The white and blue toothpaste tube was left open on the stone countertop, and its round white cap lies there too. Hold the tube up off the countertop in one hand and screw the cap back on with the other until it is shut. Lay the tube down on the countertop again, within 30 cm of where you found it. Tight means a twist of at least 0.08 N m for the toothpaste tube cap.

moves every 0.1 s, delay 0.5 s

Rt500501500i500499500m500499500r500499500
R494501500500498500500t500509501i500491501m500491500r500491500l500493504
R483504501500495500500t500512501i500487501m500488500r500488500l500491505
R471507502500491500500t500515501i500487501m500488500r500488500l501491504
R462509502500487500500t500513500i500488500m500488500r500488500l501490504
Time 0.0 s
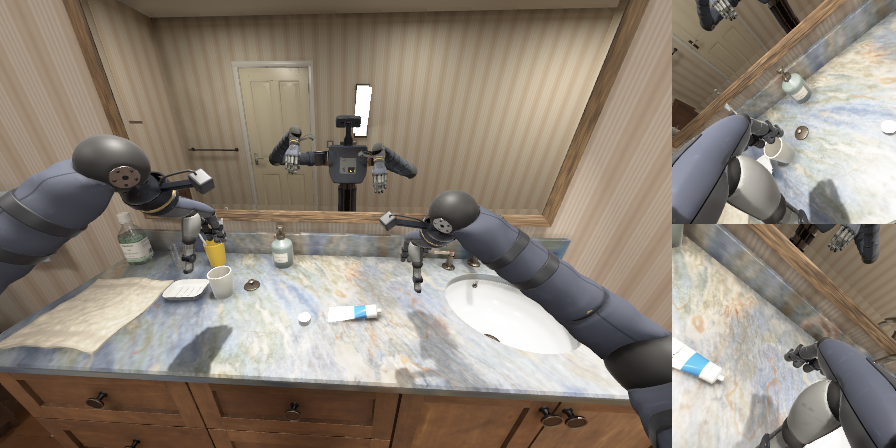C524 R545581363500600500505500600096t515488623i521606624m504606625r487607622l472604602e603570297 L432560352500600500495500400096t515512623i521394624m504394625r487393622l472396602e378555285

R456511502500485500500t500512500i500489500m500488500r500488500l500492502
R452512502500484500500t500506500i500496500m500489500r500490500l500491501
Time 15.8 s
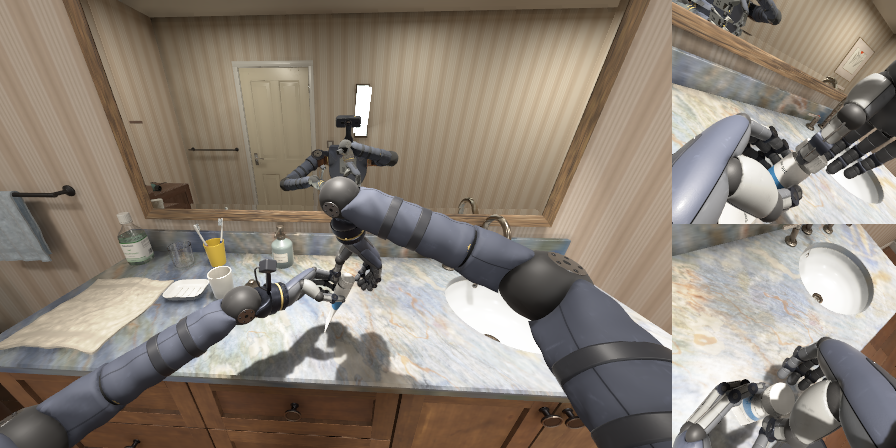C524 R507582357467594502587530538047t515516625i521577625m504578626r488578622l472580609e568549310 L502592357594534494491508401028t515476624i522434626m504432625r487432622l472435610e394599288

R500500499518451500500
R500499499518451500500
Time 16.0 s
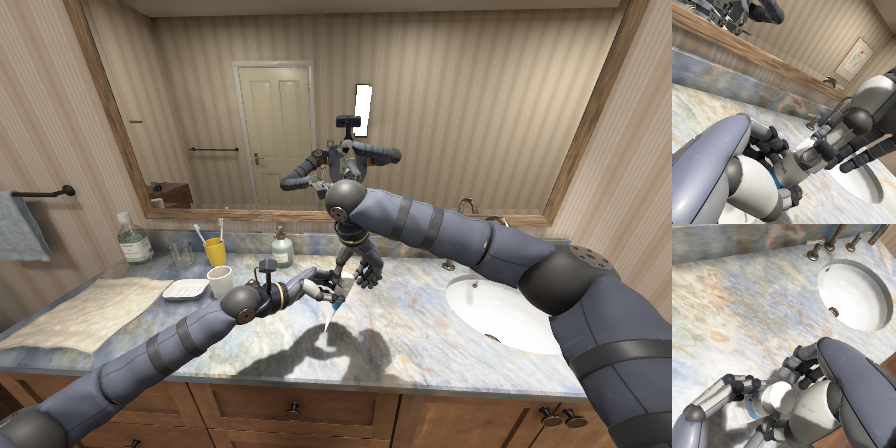C524 R506582357465594501577528557048t515515625i521578625m504579626r488578622l472581609e573546309 L502592357594534494491508401028t515476624i522434626m504432625r487432622l472435610e394599288

R500499499518451501500t500503500i500498500m500497500r500497500l500498500
R500500500517455501500t500505500m500499500l500497500e523515486
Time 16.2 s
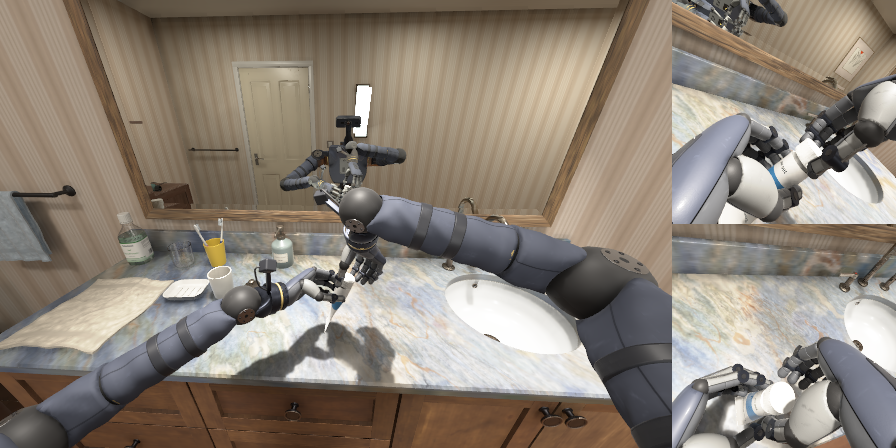C524 R506582357465594500555520581048t515515625i521578625m504579626r488578622l472581609e581546307 L502592357594534494491508401028t515476624i522434626m504432625r487432622l472435610e394599289

R501500501515460501500t500502500m500498500r500498500l500498500
R500500500514462500500i500499500m500498500l500499500 Lt504469489m500508497
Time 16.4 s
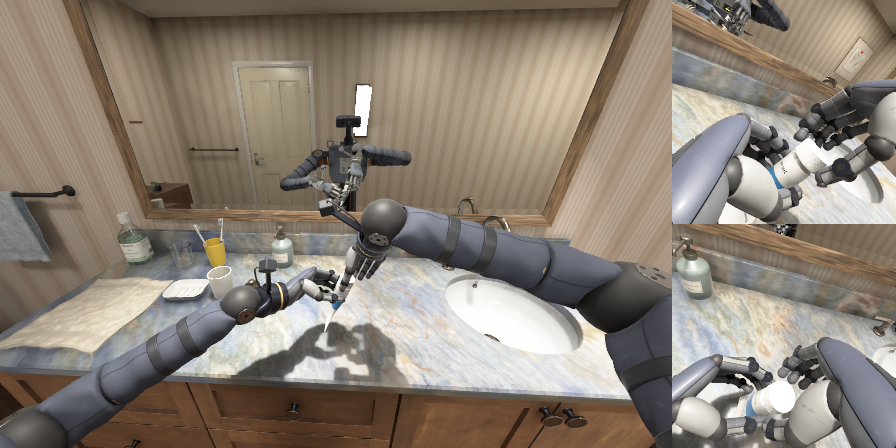C524 R506582357466594500522508597048t515515625i521578625m504579626r488578622l472581609e590549304 L502592357594534494491508401028t515476624i522434626m504432625r487432622l472435610e393599288

R500500500514462500500
R500500500513465501500t500505500i500495500m500495500r500494500l501495500
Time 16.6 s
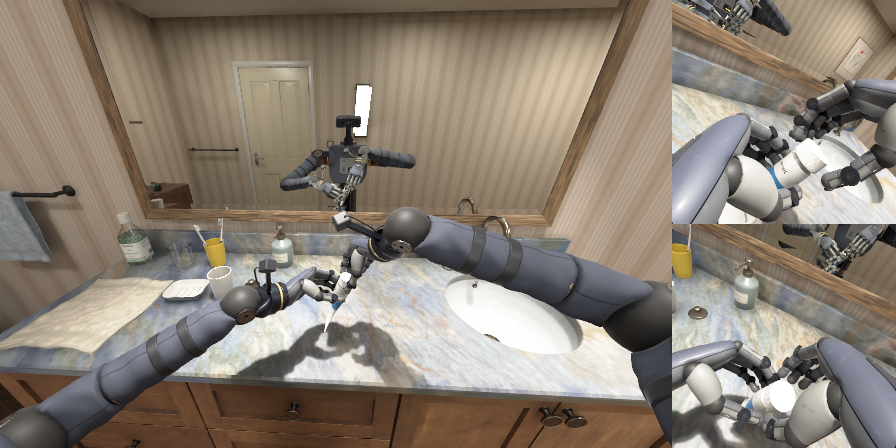C524 R506582357466594500476491597047t515516625i521577625m504578626r488578622l472581609e600557299 L502592357594534494491508401028t515476624i522434626m504432625r487432622l472435610e393599288

R500500500511472501500m500495500
R500500500508480500500t500505500i500495500m500495500r500494500l500495500
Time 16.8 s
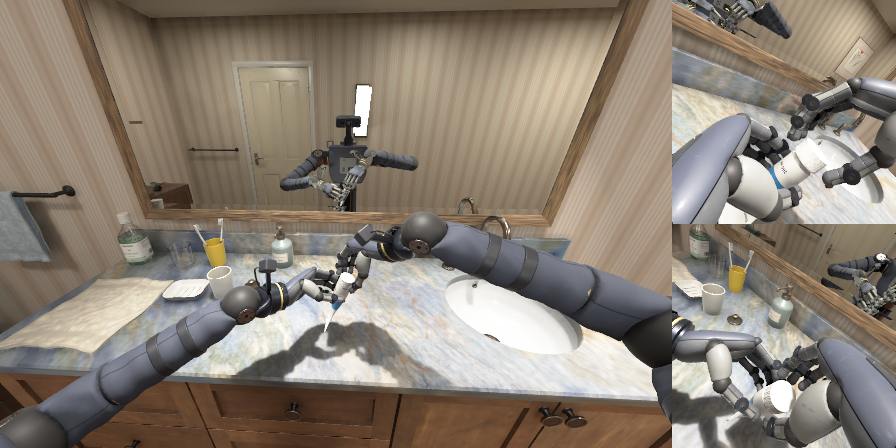C524 R506582357466594500454483587043t515519625i521576625m504577626r488576622l472579609e602558297 L502592357594534494491508401028t515476624i522434626m504432625r487432622l472435610e393599288

R500499499504490500500t500505500i500495500m500495500r500494500l500495500
R500499499501497500500t499500500i500495500m500495500r500494500l500495500
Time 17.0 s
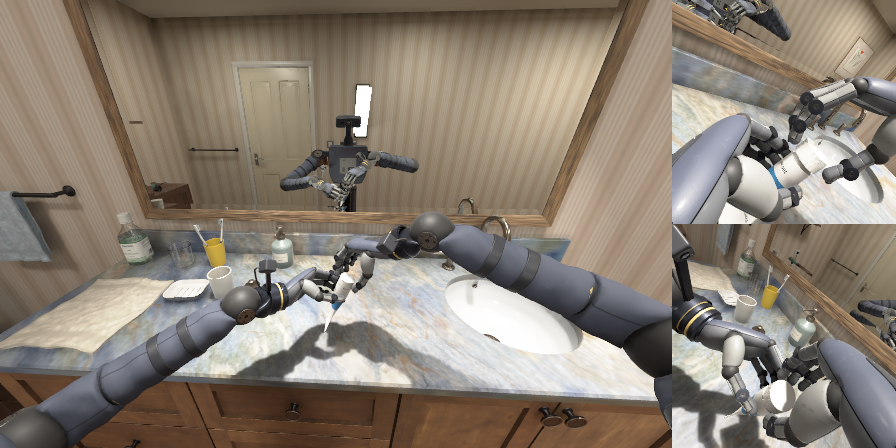C524 R506582357466594500432475568043t515518625i521576625m504576625r488576622l472578609e604561296 L502592357594534495491508401028t515476624i522434626m504432625r487432622l472435610e393599288

Ri500498500m500499500r500494500l500495500
Rt500506498m500499499r500498500l500496500
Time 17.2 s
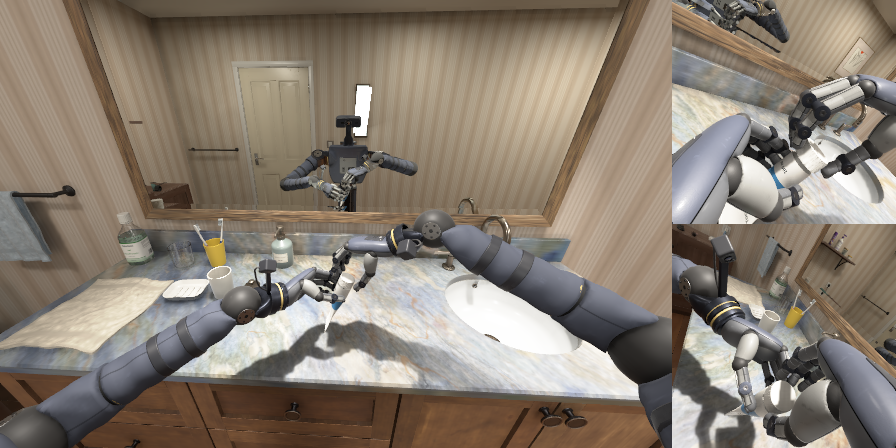C524 R506582357465594500417469547038t515521625i521573625m504573626r488573622l473576609e602566297 L502592357594534495491508401028t515476624i522434626m504432625r487432622l472435610e393599288

Rt501512497i500498499m500499499l500497500
R500500500t501515497i500495499m500497499
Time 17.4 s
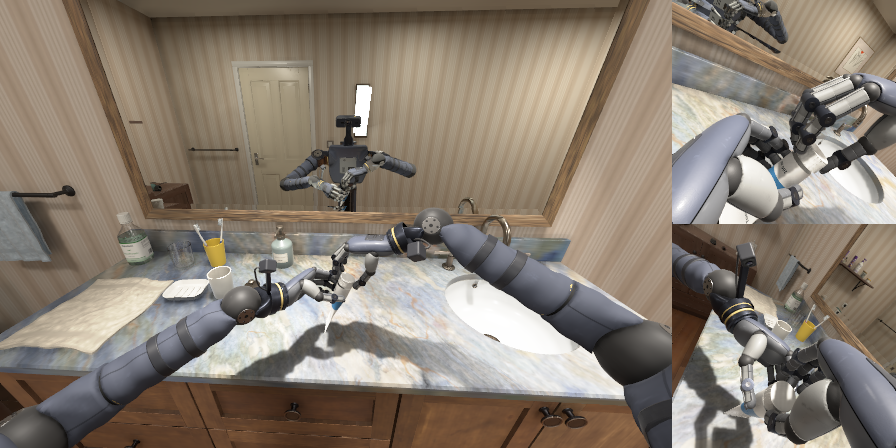C524 R506582357465594501412467534032t516523625i521570625m504569626r488568622l472572609e600569298 L502592357594534494491508401028t516476624i522434626m504432625r487432622l472435610e393599288

R500500500t500512497i499494498m500496498
R500500500500502500500t500511498i499493499m500495499
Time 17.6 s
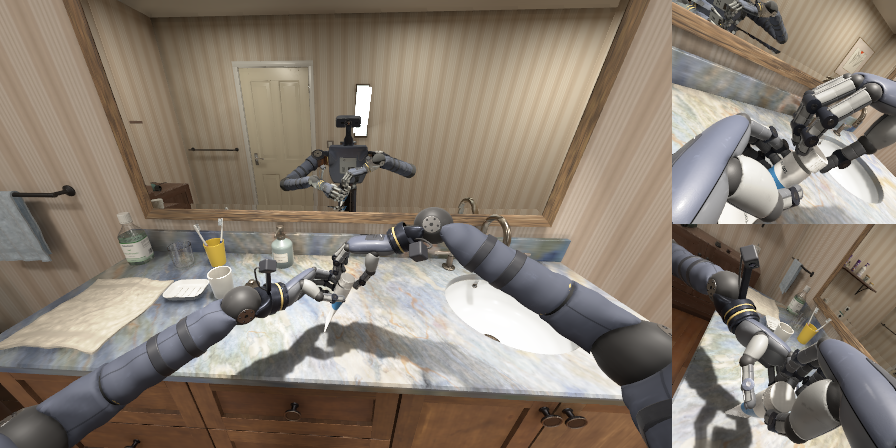C524 R506582357465594500412467534031t515522625i521568626m504568626r488565622l473569609e600569299 L502592357594534494491508401028t516476624i522434626m504432625r487432622l472435610e393599288

R500500500497509500500 Li498522491
R500500500493517500500m500495499e508487496
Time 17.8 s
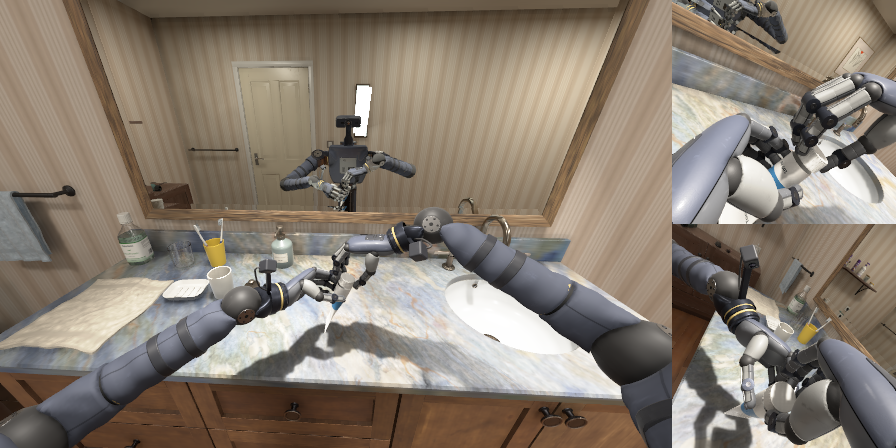C524 R506582356465594500412467534030t516525624i521569626m504569626r488564622l472566609e600569299 L502592357594534495491508401028t516476624i522434626m504432625r487432622l472435610e393599288

R500500500490526500500
R500500499488532500500
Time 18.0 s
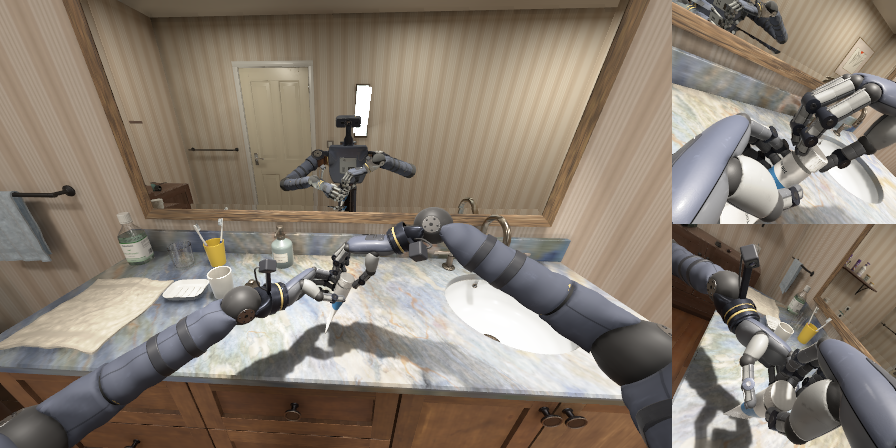C524 R506582357465594500412467534029t516526624i521569625m504569626r488564622l472566609e600569299 L502592357594534495491508401028t516476624i522433626m504432625r487432622l472435610e393599288

R500500499487535500500
R500500500487537500500e496490503
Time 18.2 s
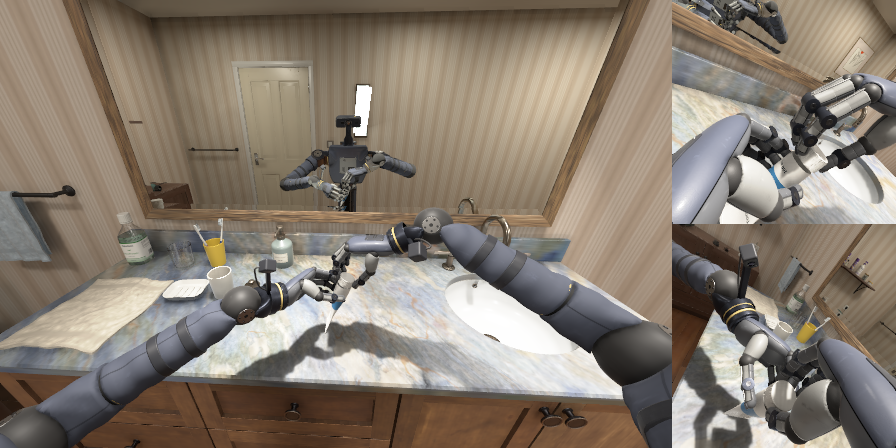C524 R506582357465594501414468540029t515525624i521569626m504569626r488564622l472566609e601568298 L502592357594534494491508401028t516476624i521433625m504432625r487432622l472435610e393599288

R500500501485540500500
R499500501484543500500
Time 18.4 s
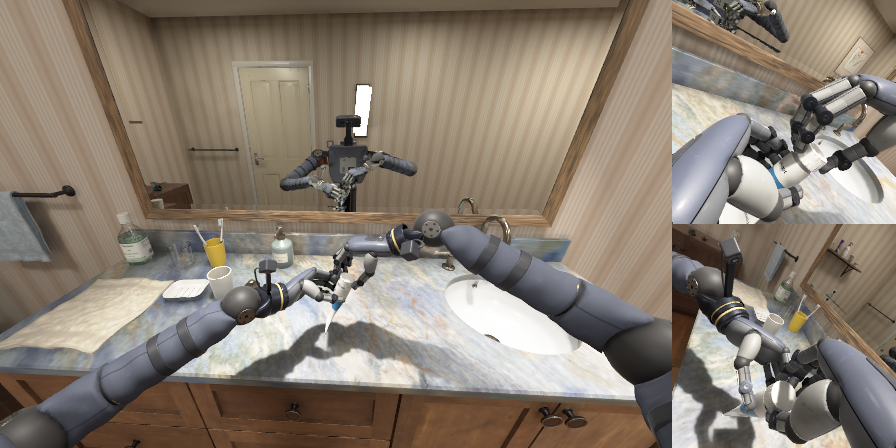C524 R506582357465594500423471557029t515525624i521569626m504569626r488564622l472566609e603564297 L502592357594534494491508401028t516476624i520433625m504433625r487432622l472435610e393599288

R500499501483545500500
R500500500483546500500
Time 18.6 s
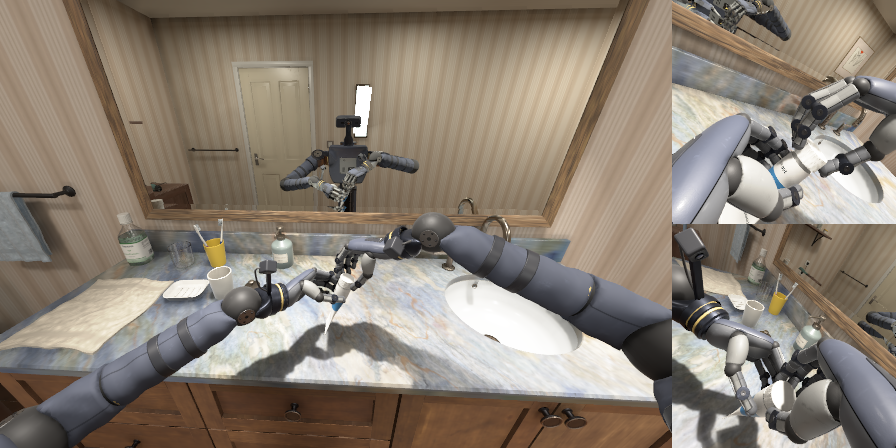C524 R506582357465594500435476573029t515525624i521569626m504569626r488564622l472566609e604562296 L502592357594534494491508401028t516476624i520433625m504433625r487432622l472435610e393599288

R500500500483546500500e465480515
R500500501483546500500e462476513
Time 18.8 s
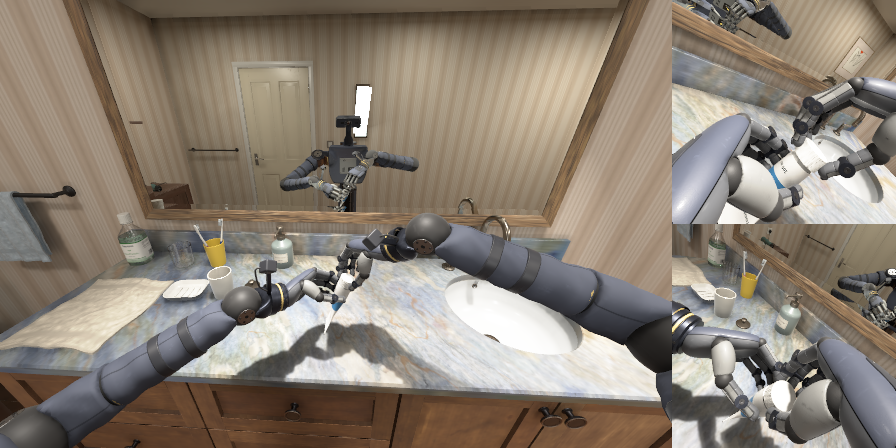C524 R506582357465594500466487593029t515525624i521569626m504569626r488564622l472566609e602558298 L502592357594534494491508401028t516476624i520433625m504433625r487432622l472435610e393599288

R500500500484542500500
R501500499486537500500
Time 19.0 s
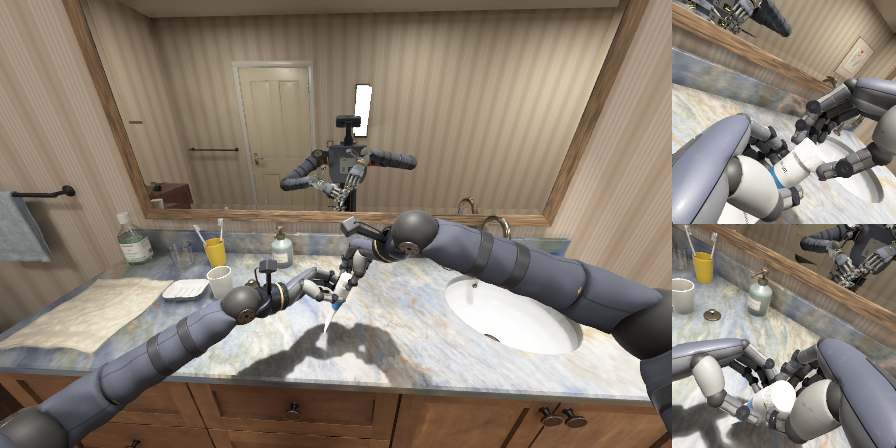C524 R506582357465594500499499600029t515525624i521569626m504569626r488564622l472566609e597554301 L502592357594534494491508401028t516476624i520433625m504433625r487433621l472435610e393599288

R501501499488531500500e473487505
R501500500490526499500t505511497e477479501
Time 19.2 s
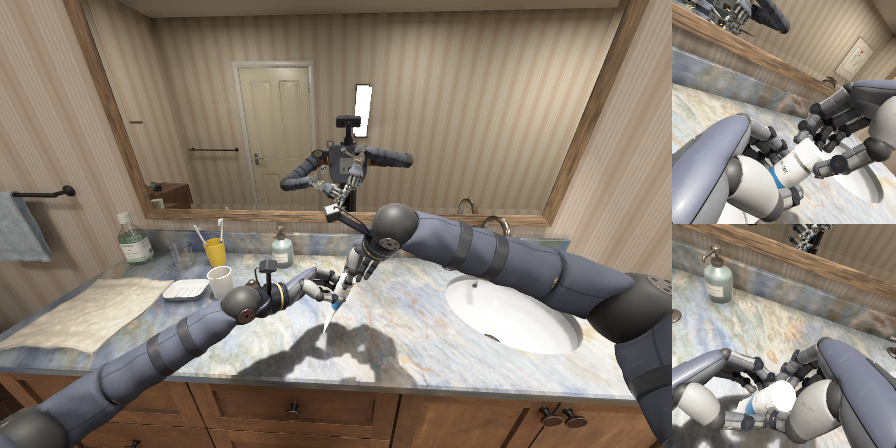C524 R506582357465594501532512594029t515525624i521569626m504569626r488564622l472566609e589550304 L502592357594534494491508401028t516476624i520433625m504433625r487433621l472435610e394599288

R501500499492521499500e481479499
R500500499494518500500e486484498
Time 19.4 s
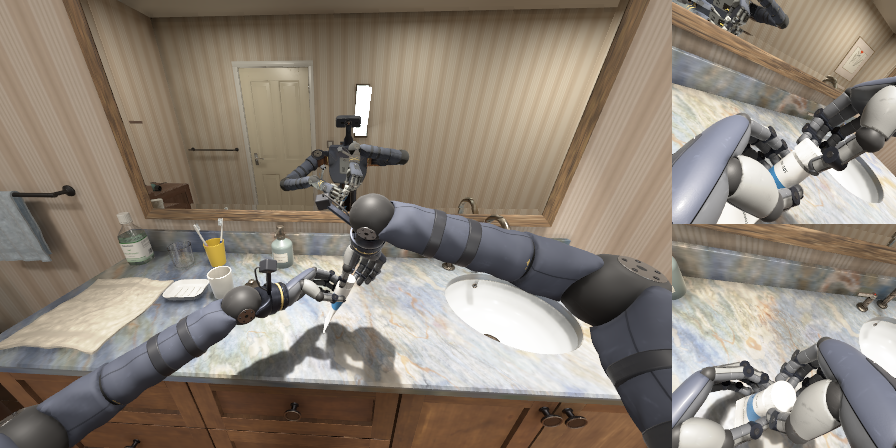C524 R506582357465594501555520581029t514525624i521568626m504569626r488564622l472566609e585548305 L502592357594534494491508401028t516476624i520433625m504433625r487433621l472435610e394599288

R501500500496512500500
Rt508512498i499495498
